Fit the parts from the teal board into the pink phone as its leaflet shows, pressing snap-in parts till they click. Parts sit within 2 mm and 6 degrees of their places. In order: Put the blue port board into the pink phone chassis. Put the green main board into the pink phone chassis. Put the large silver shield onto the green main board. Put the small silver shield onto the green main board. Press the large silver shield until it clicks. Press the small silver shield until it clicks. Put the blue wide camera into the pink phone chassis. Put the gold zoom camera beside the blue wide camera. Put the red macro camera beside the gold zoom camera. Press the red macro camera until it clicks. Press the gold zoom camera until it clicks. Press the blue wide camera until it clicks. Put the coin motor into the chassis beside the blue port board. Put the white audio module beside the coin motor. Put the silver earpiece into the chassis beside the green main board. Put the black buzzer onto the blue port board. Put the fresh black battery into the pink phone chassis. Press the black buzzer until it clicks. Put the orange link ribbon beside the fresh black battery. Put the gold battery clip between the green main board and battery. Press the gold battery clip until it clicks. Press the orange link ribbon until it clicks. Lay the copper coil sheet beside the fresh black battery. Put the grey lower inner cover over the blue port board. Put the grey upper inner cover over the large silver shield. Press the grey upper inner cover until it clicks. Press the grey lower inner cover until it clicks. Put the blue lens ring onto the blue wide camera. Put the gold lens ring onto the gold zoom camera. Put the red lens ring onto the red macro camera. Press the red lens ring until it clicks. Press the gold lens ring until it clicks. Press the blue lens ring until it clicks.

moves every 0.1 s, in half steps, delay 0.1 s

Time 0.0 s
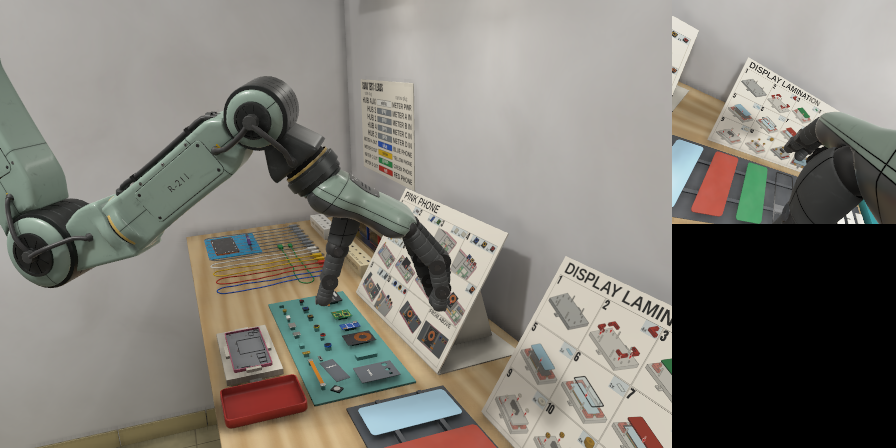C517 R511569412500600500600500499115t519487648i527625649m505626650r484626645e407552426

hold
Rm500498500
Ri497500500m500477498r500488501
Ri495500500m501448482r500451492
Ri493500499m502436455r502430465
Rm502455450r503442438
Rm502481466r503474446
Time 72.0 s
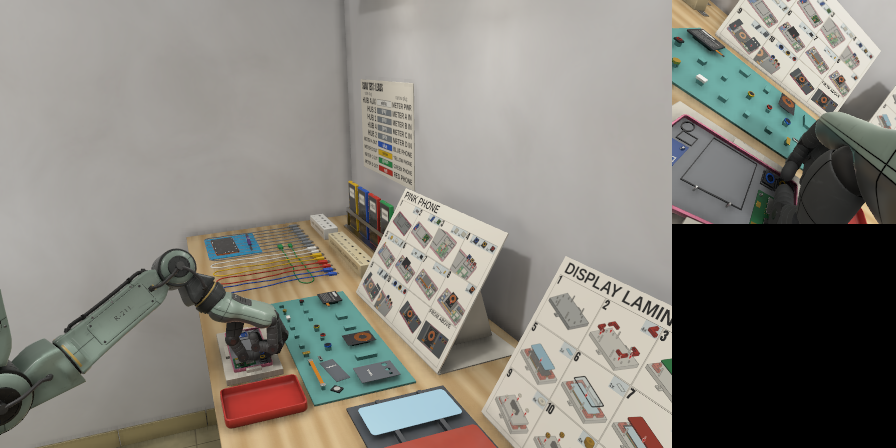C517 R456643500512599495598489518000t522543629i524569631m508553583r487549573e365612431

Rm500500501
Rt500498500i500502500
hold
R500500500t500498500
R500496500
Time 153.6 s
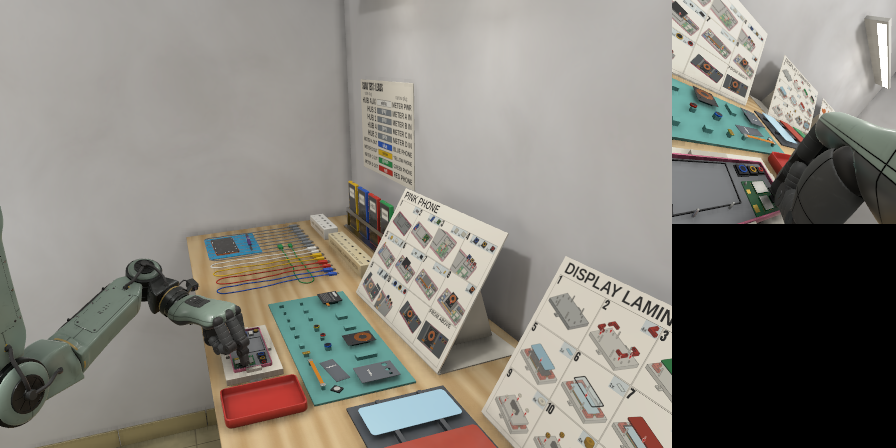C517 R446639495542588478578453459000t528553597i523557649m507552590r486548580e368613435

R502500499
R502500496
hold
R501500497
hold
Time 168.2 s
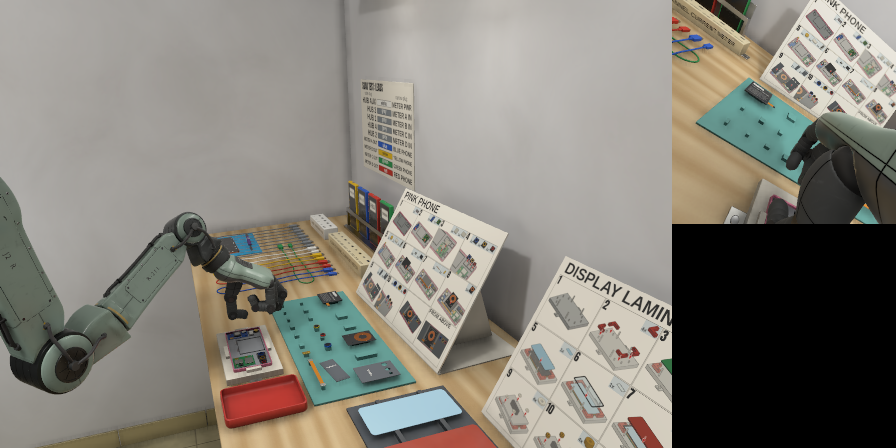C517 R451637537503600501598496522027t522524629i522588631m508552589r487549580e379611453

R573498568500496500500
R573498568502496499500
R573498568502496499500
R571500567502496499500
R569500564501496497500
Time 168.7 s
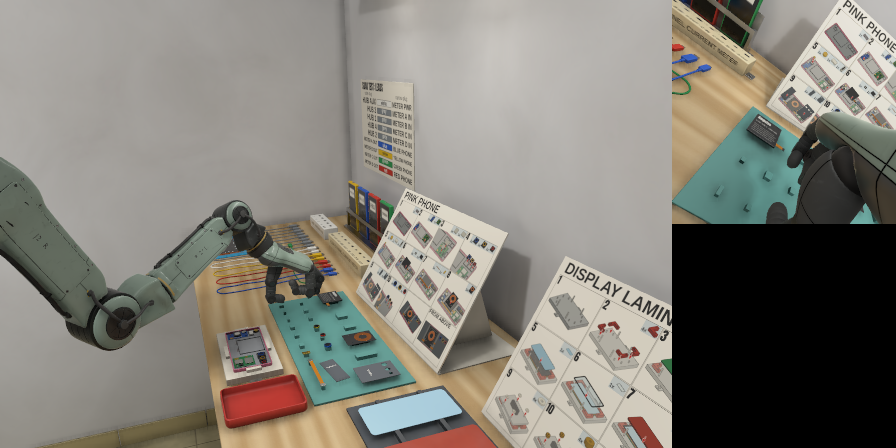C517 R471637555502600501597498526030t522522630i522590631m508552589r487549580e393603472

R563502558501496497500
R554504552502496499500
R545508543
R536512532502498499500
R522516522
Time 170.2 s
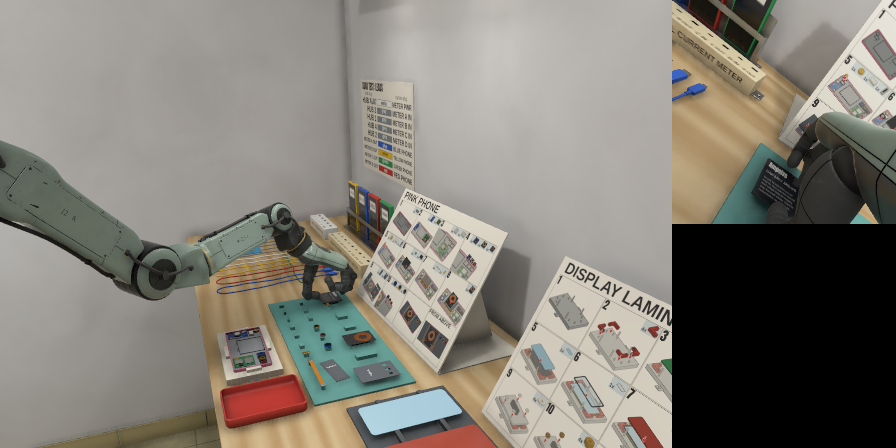C517 R489644572502600501595498530030t522522630i522590631m508552589r487549580e409588489

hold
hold
Rt500502499i500498500
Rt500505499i500495500
hold
Rt500504500i501495500
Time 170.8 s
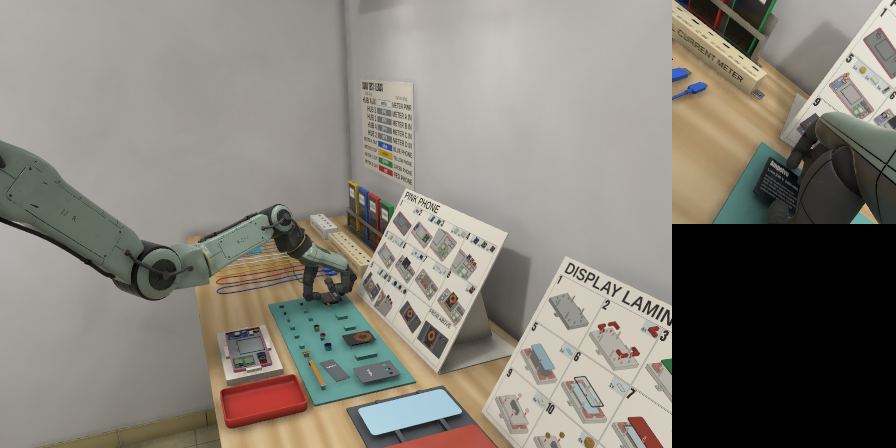C517 R489645572502600501595498530026t522525629i522587631m508552589r487549580e409588489

Rt500502499i500498499
Rt501504499i501496498m500500497r500500497
Rt500504499m500500496r500500496
R500496500i501495498
R500490500m500500496r500500497
R500484500m500500496r500500497
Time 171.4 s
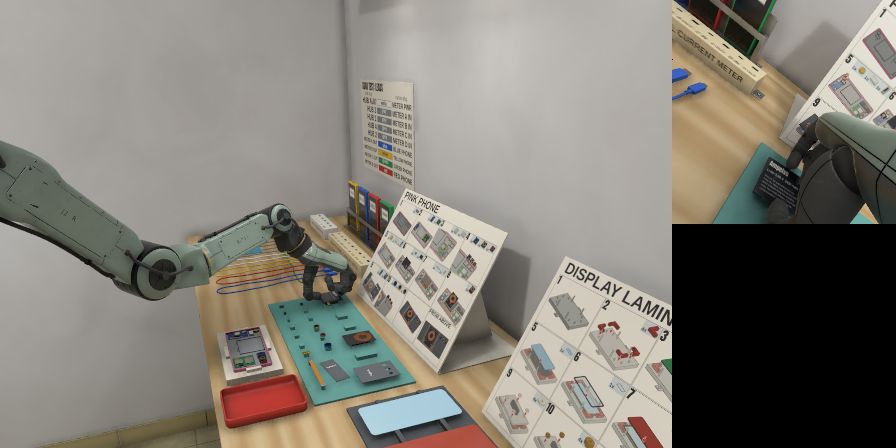C517 R489644572502600501595498530026t522525629i522587631m508552585r487549576e409588489

R500482500
R500486500m500500496r500500497
hold
Rm500501497r500501497
hold
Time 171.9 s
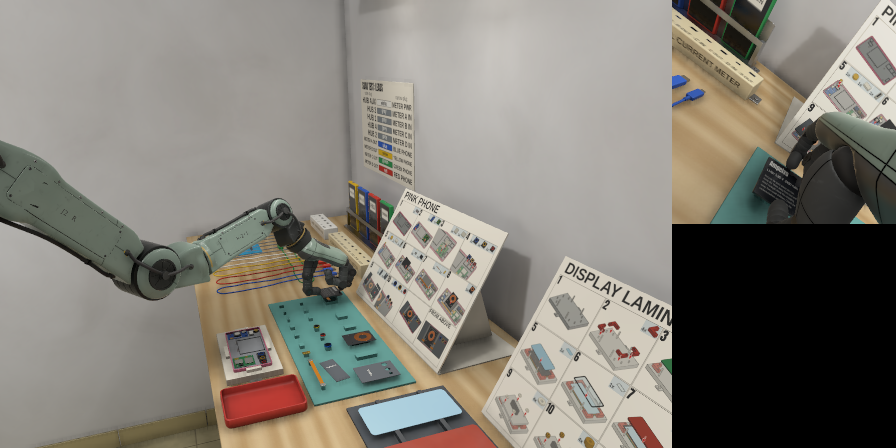C517 R489641572502600501595498530026t522525629i522587631m508553579r487549571e409588489

R499498498
R494490490r499501499
R486482480
R475482466
R463486450
R452492435500502500500
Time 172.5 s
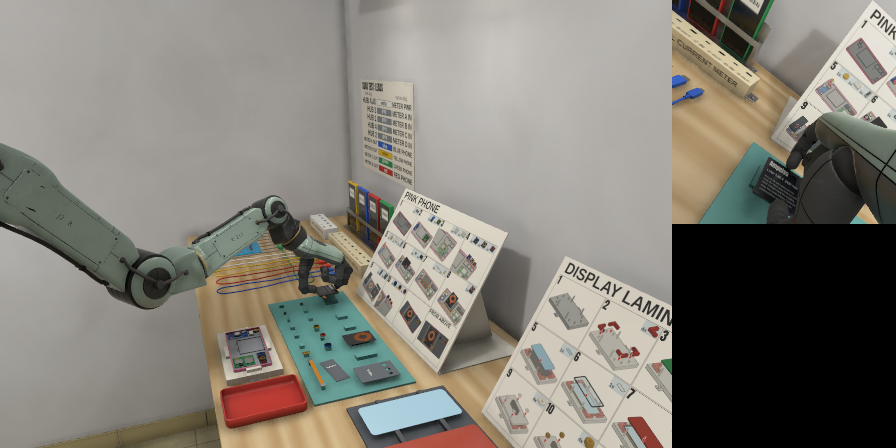C517 R486638568503600501595497530027t522525629i522587631m508553578r486551569e406592485

R445496423501502502500
R439500418
R438500416
R438502416
R440502415499502503500
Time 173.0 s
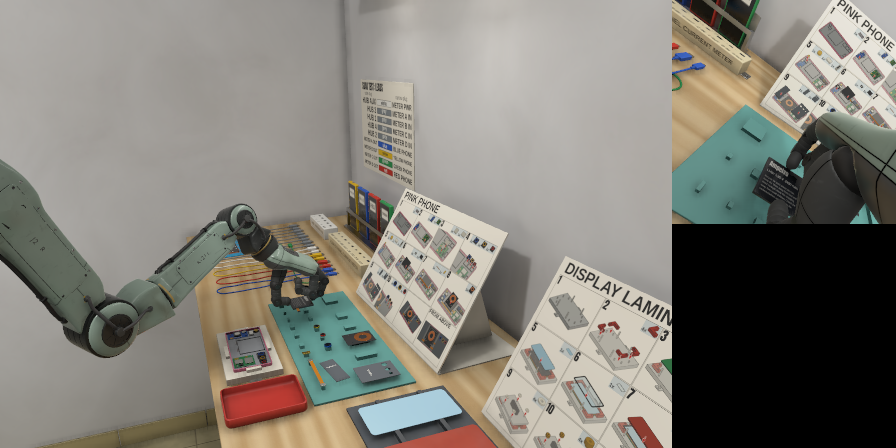C517 R471637547503600503596497529027t522525629i522587631m508553578r486551569e392605467

R441502417
R440504419
R445506423
R453510433499502503500
R461516446
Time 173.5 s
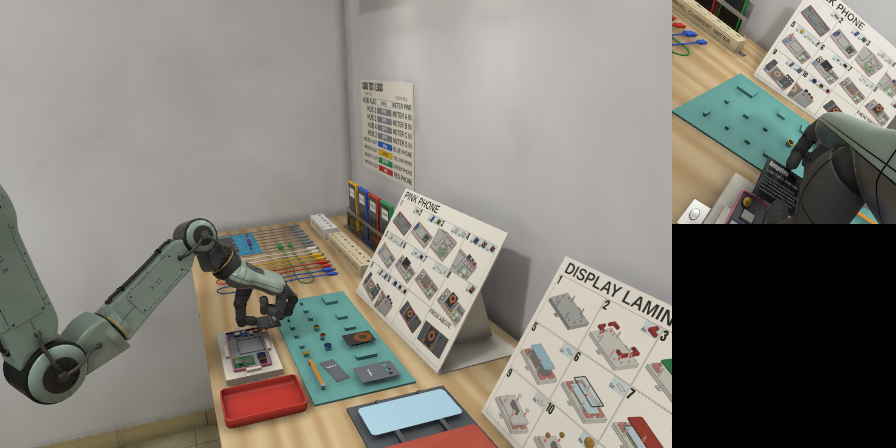C517 R455637525502600503596497528027t522525629i522587631m508553578r486551569e377612446

R471520459
R483520475
R493520488
R498514497
hold
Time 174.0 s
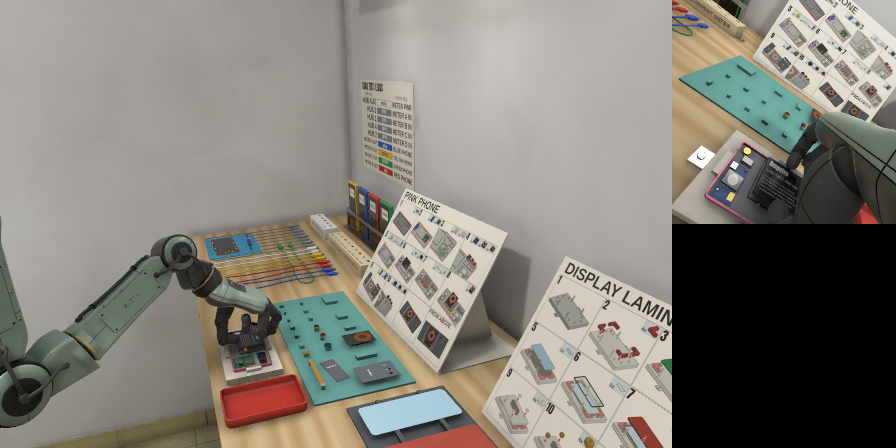C517 R448642515501600503596498527027t522525629i522587631m508553578r486551569e369613436

hold
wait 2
R500502500498502501500
R498504501
R498504501500500500500t500505498i500495499
hold
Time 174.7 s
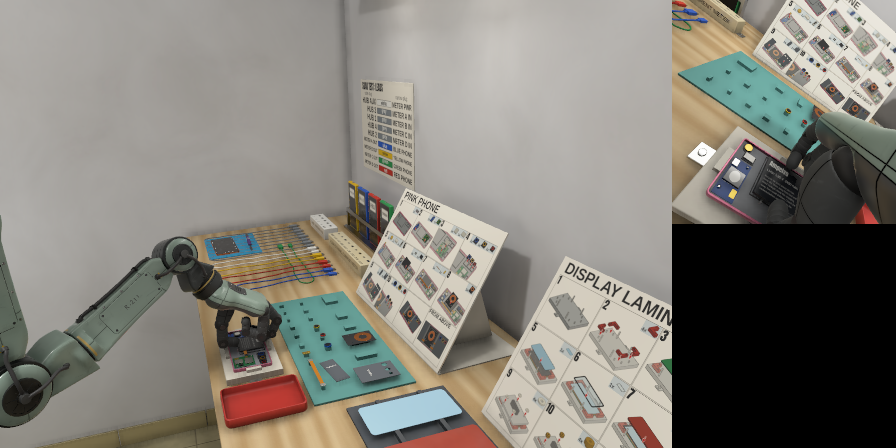C517 R447643515501600502597499526027t522525629i522587631m508553578r486551569e369613437

hold
Rt500503499i500496499
Rt500501500i500499500
Rt500499500i500500499
Ri500501500
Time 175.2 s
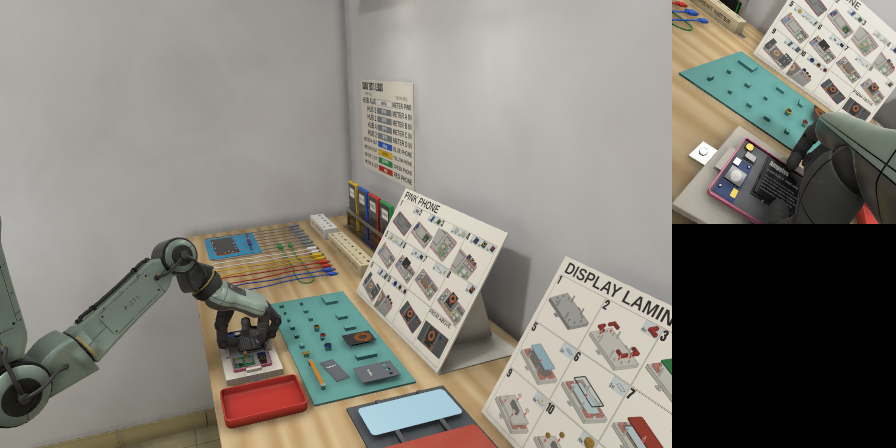C517 R447643515501600502596499526026t522525629i522588631m508553578r486551569e369613436

Rt500498500i500502500m500500501r500500501
Rm500499506r500499505
Rm500500507r500499506
R500494500m500500506r501499505
R502488499
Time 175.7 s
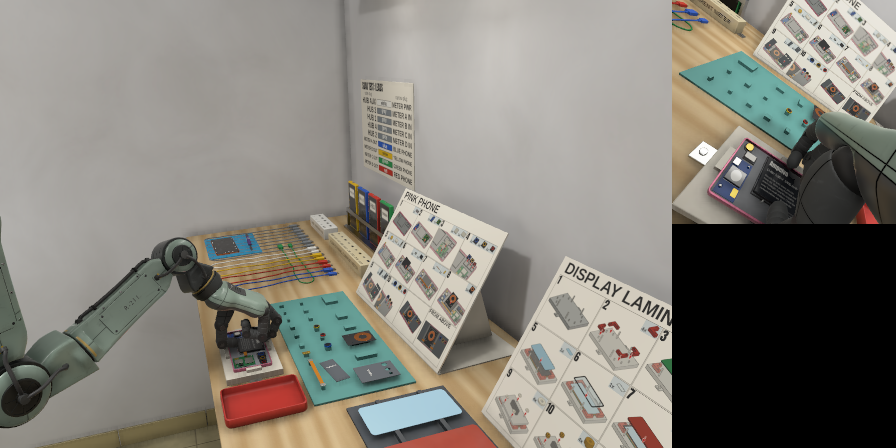C517 R447643515501600502596499526029t522523629i522589631m508552583r486550574e369613436

R501480497m500499502r500499503
R501474495m500500503r500499503
R501470495m500500503
R502472496r500500502
R501484497m500500501
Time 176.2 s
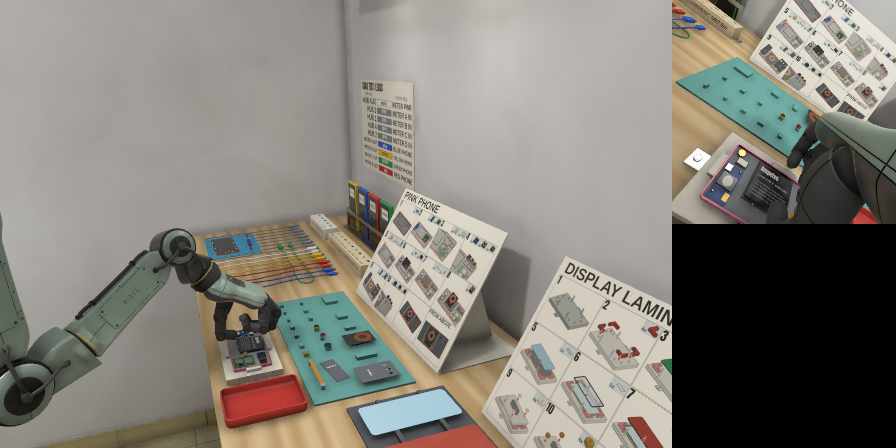C517 R448638514501600503596498526029t522523629i522589631m508553588r487548578e370613437

hold
R500500500
hold
Rt500501500
Rt515509503i500509503m500500507r500500501
Rt544531501i501533509m498513538r500499519
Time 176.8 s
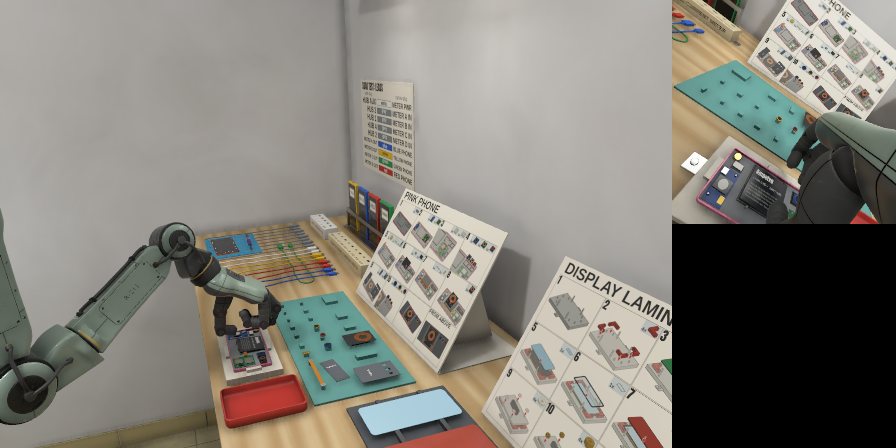C517 R448635514501600502596499527028t523524629i522590631m508552589r487548580e370613438

Rt557554487i506563498m497564560r496531556
Rt543570468i509563486m498616532r492592555
Rt506571459i510544478m500613490r492616518
Rt488549468i507516488r496586483
Rt486520488i504507493m501513490
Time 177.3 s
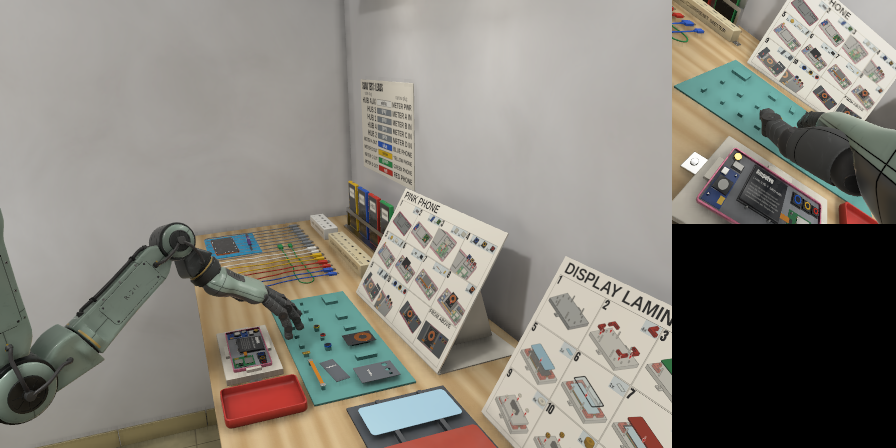C517 R448635514501600502596499526039t585612595i532667621m505672632r478650636e370613438

Rt493500503i498491509m500490508r500511490
Rt495483513i489455530m499442525r500478513
Rt486467516i488416534m500394500r504416517
Rt473453509i494406517m502396460r508386476
Rt464450495i500438502m503439441r508414444
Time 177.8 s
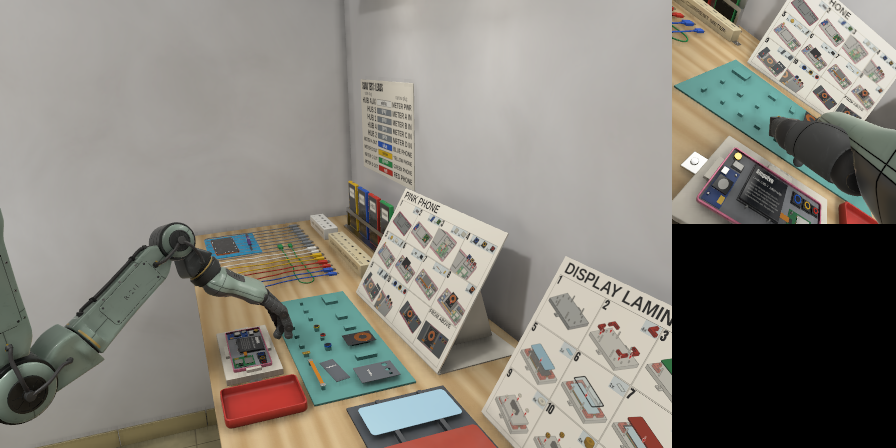C517 R448635514501600502596499526000t563598605i521606653m505589643r480607643e370613438

Rt472464494r504467446
Rt483481494m501497486
Rt491497494i501496499m500499496r500500492
R499500498502502499500t497499497i500495499
R495496496503508493500t498498498i500496499
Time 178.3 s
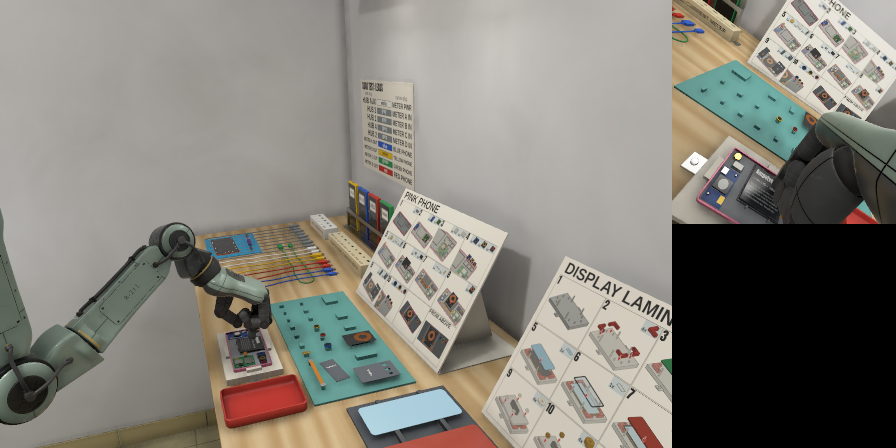C517 R448635514501600502596498526000t529555598i523562650m508553590r486548581e370613438

R489494493502514487500t499498499
R485496490502520480500
R482500490502524476500i500499500
R479500489502524476500
R481502488500524477500
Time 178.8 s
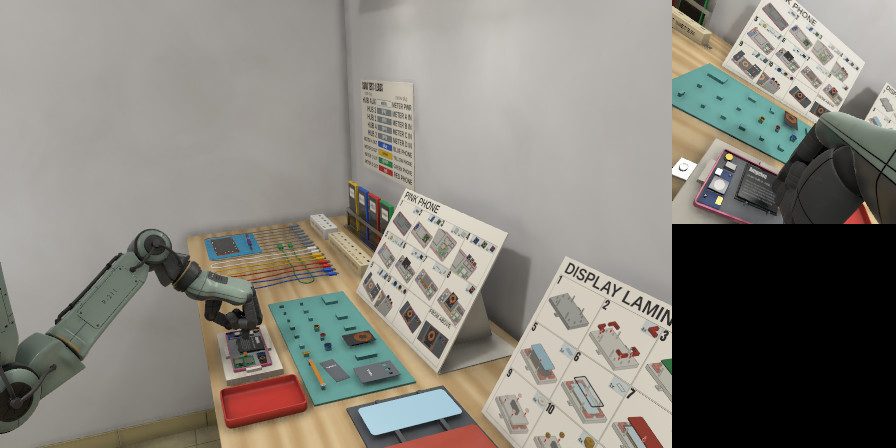C517 R445635512518598503598482509000t528553596i523558649m507552590r486548580e367613432

R481504488500526477500
R481506488497526476500
R483510491496522477500
R488512496496520481500
R492512498496518486500
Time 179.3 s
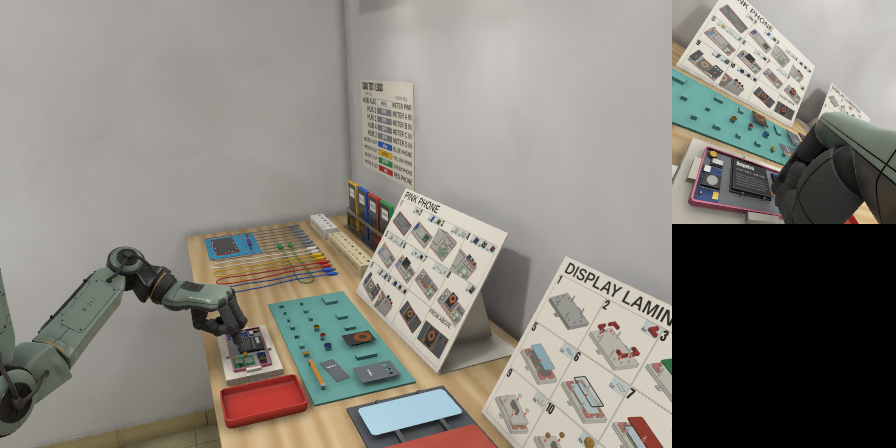C517 R441636508540592495591460488000t528553597i523557649m507552590r486548580e367612429

R496512500497514488500
R498512501498508492500
R500512500
R502510499
R499508498
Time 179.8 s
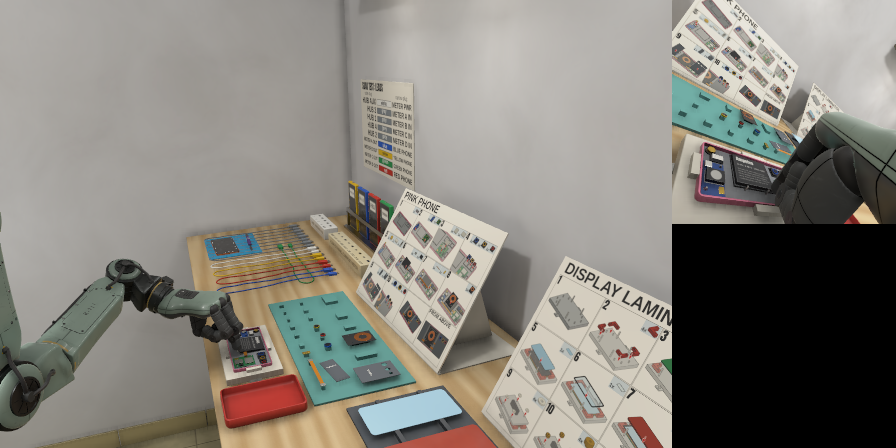C517 R440639508546588490586452481000t528553597i523557649m507552590r486548580e368613432

R499504498
hold
R503500501
R505500501
R507500503
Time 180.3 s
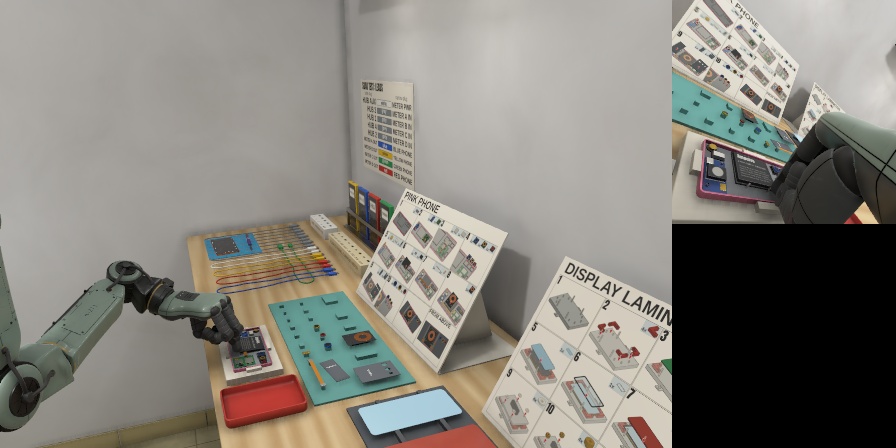C517 R440639508546588490586453481000t528553597i523557649m507552590r486548580e368613432

R507500503
R505500501
R505500501
Ri500501500
hold
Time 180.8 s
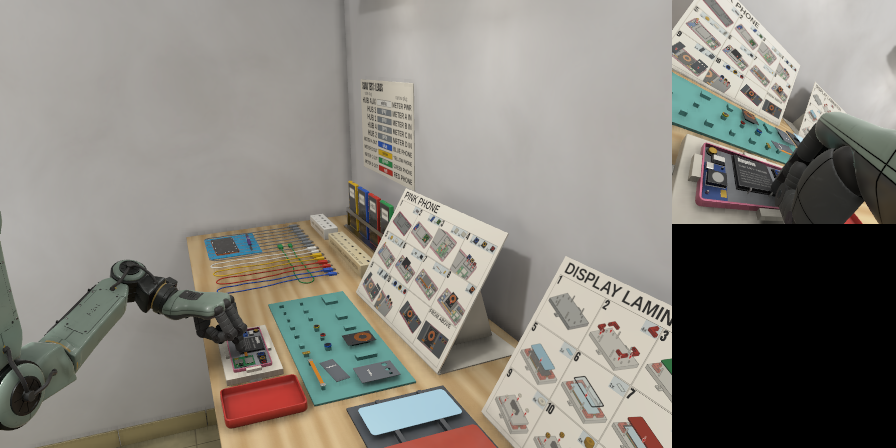C517 R442639508546588490586453481000t528552597i523557649m507552590r486548580e368613433

R500494500
R506486499i499503501
R539488500i499502501
R569496498
R553506499
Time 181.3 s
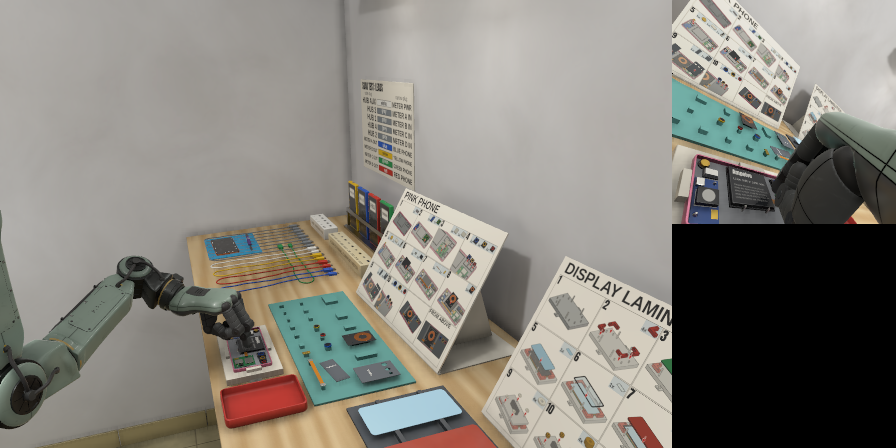C517 R448638508546588490586453481000t528552597i523558649m507552590r487548580e368613434

R519510500i500499500
R500510500
R497506499
hold
hold
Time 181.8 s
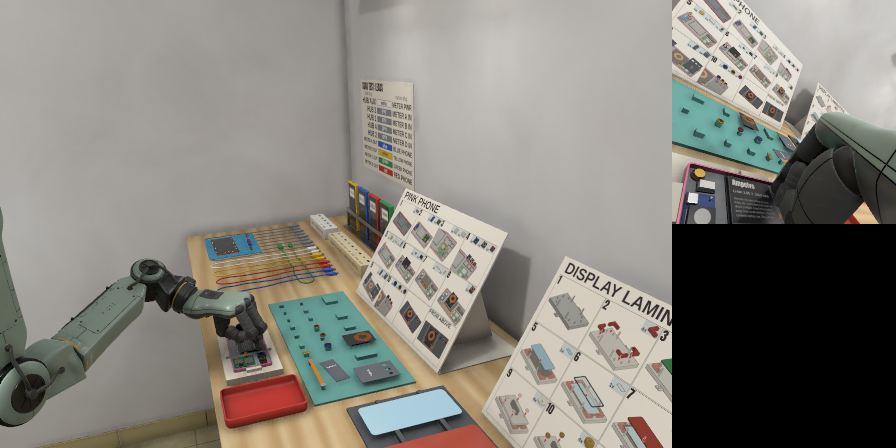C517 R452640508546588490586453481000t528552597i523557649m507552590r487548580e369613436

R499502503
R498500504
R499500505
R499500505
R499500505
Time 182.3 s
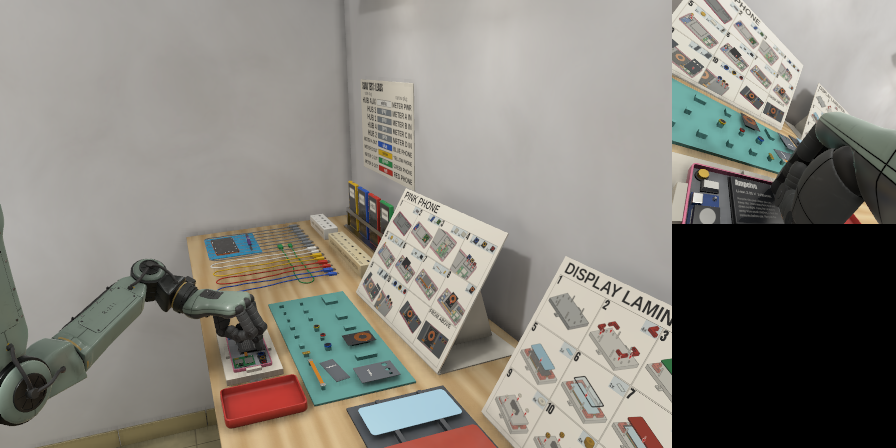C517 R452640509546588490586453481000t528552597i523557649m507552590r487548580e369613436

R499500505i500501500
R499500505
hold
R500494500i499503501
R498486501
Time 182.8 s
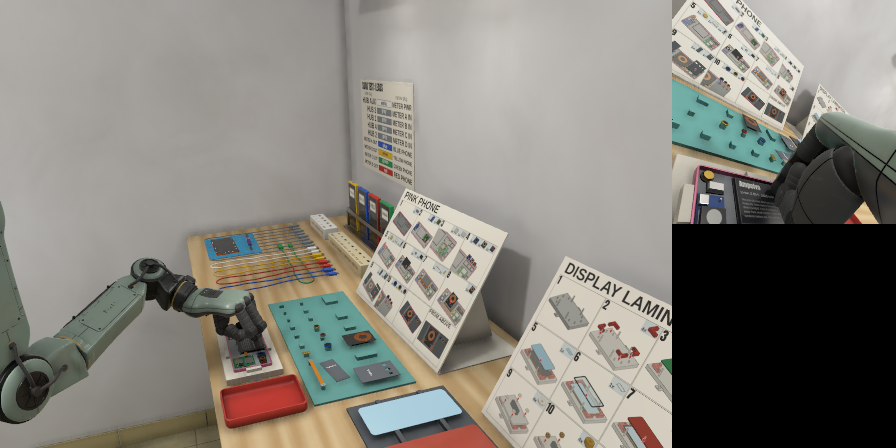C517 R452639510546588490586453481000t527552597i523556649m507552590r487548580e369613437

R488486512i500502501
R478488525i500499500
R464492540
R455498550
R455500550
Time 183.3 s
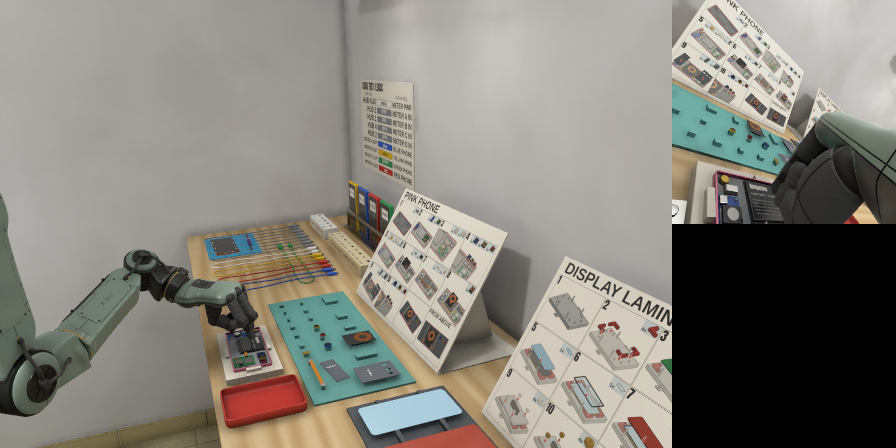C517 R445636517546588490586453481000t528553597i523557649m507552590r487548580e370612441

R461502544
R469504535
R478506525
R488510512
R498512504
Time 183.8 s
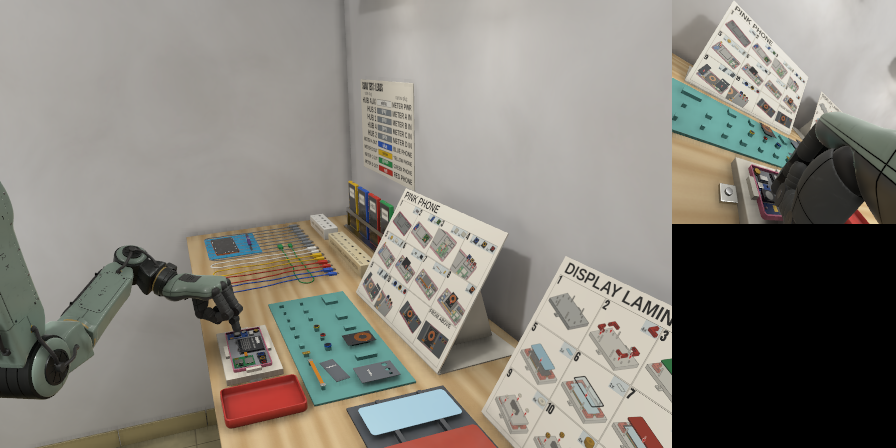C517 R437638527547588490586452481000t528552597i523557649m507552590r487548580e371612449

R500516500
R500520500
R500518500
R500522500
R502524499
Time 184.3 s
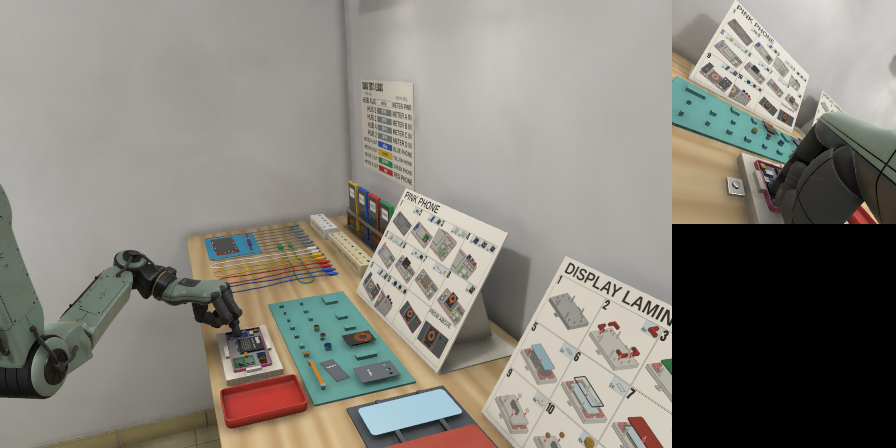C517 R436640527547588490586452480000t528552597i523558649m507552590r487548580e370612450

R503526498
hold
R503524498
R505514497
R505504497i501497499
R503494498i501497499
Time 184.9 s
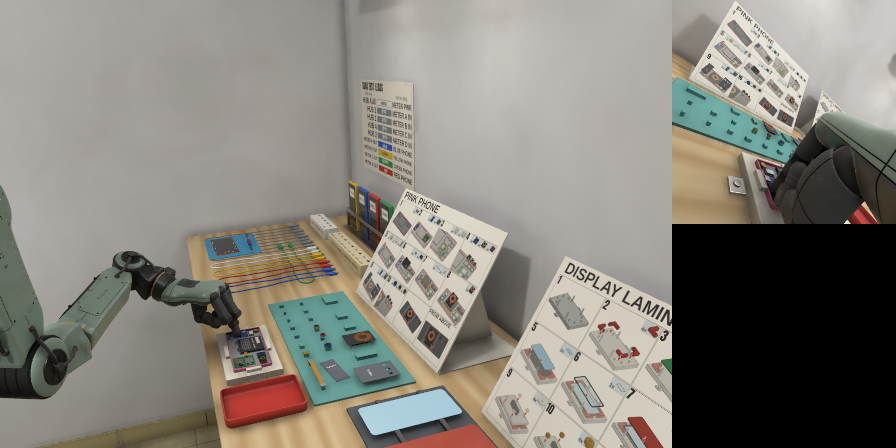C517 R436640527547588491585452480000t528552597i523559649m507552590r487548580e370612450

R502484499
R500486500
R500494500i499501500
hold
Ri499502501
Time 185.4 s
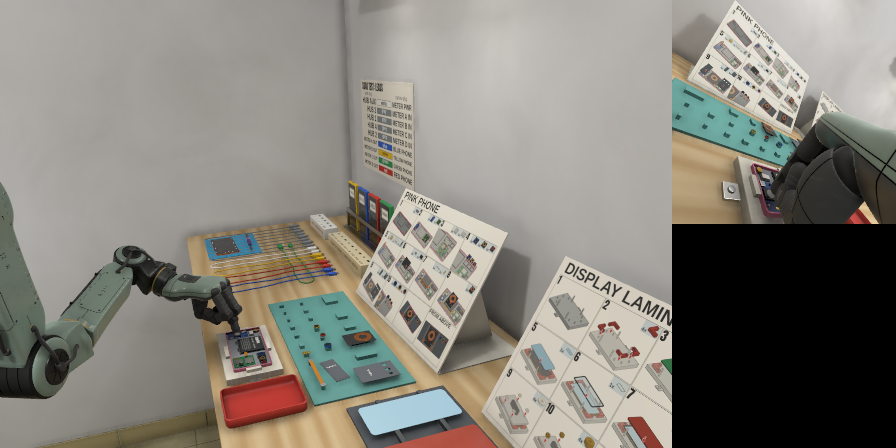C517 R436638527546588490586453481000t527552597i524556648m507552590r487548580e371612450

R500498500501500502500
R501490497501500509500
R504482495503500517500
R508480490505500525500
R510480485508500528500
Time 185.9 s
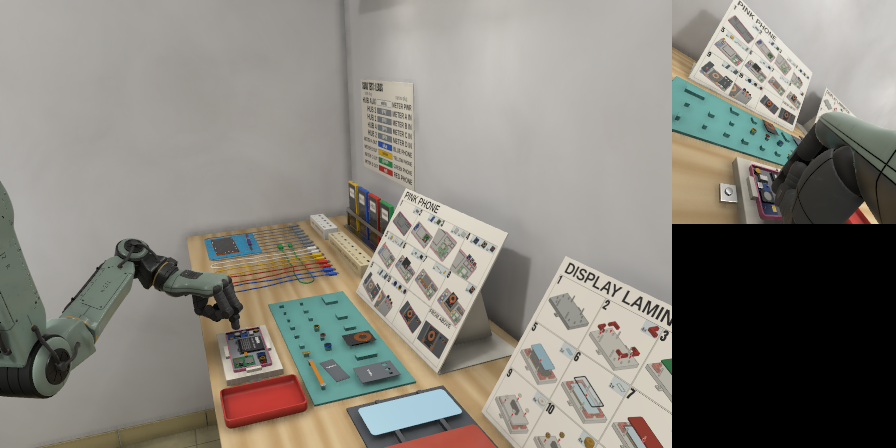C517 R437636527540591491589459480000t528553597i523558649m507552590r487548580e371612450

R510484478506500529500
R511492472506500529500
R512496474506500526500
R510498478504500523500
R509500483504500519500
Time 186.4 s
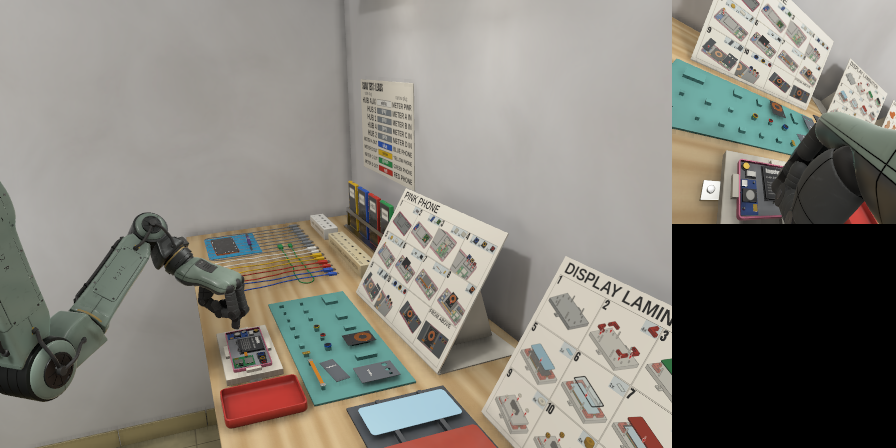C517 R438633521514599497597486479000t528553597i523558649m507552590r487548580e373612449

R508500486502500515500
R504498491
hold
R500500500500500500500
hold
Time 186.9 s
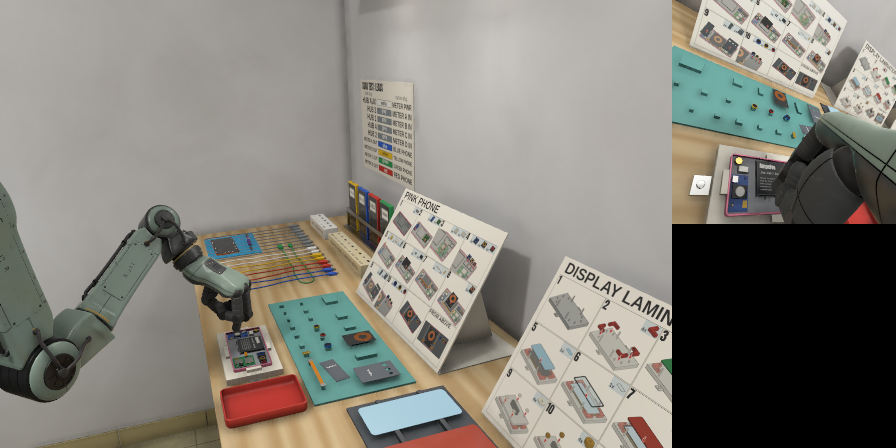C517 R439633518503600499598497479000t528553597i523558649m507552590r487548580e375612449

hold
Rt499501509i498510502
Rt497492533i497532505
Rt494465550i497549503
Rt493438539i498552497
Rt496445516i500536494
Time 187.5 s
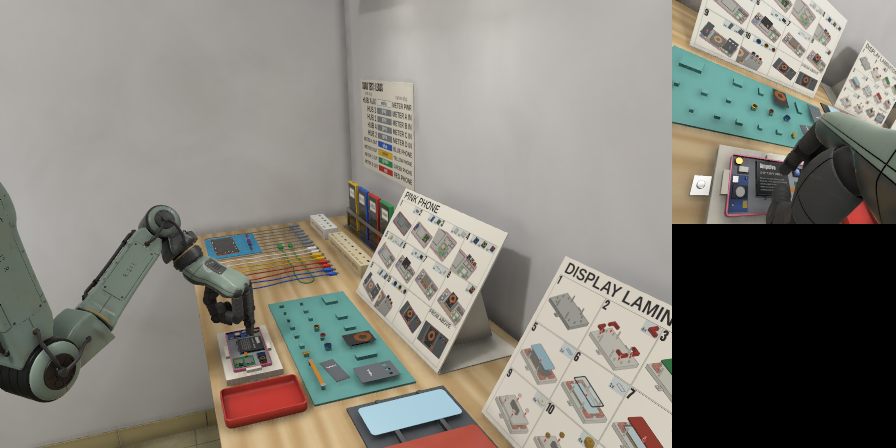C517 R439633518503600499598497479024t523533641i520599654m507552590r487548580e375612449

Rt498469500
Rt499489498i500507498
hold
hold
R502498499t500503501i500498501
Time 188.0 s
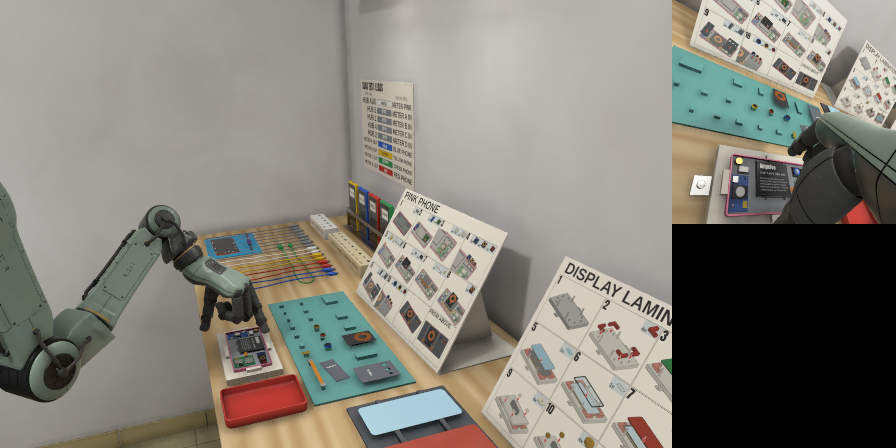C517 R439633518503600499598497479082t519488648i520624649m507552590r487548580e375612449

R505494497500498500500t500506501i500494501
R510494494t500509501i500491501
R514496492500496500500t501510500i500490500
R516496492500494500500t501510500i500490500
R518496491500496500500t500510500i500490500
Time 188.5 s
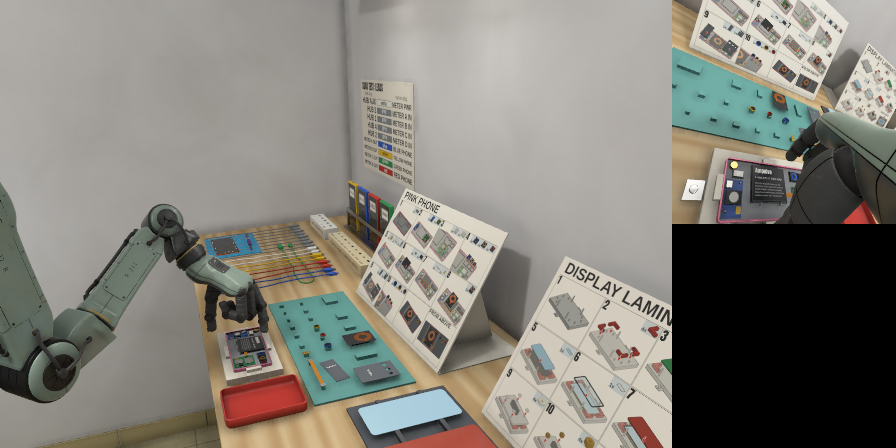C517 R442632516502600499598498481064t520499649i520612650m507552590r487548580e375612449

R522496489500496500500t500510500i500490499
R523498488500494500500t500510496i500490493
R527498486500492500500t500510488i500490487
R530498484500492500500t501510484i502491484
R532498483501490497500i502491488
